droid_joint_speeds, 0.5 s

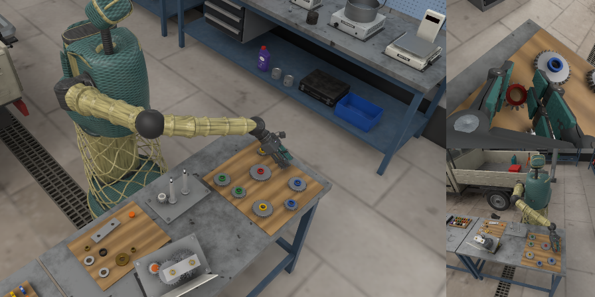R joints 105 -9 67 73 -112 -45 69, 854 416 72, 61 37 -71, 52 -86 0, 32. Torso joints 573. Base. Camera 1598 -658 1455, -51 47 -72, 64 77 5

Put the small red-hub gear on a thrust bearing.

[0.22, 0.38, 0.03, 0.55, -0.04, -0.10, 0.17, 0.82, -0.001, 0.000, 0.000, 0.000]
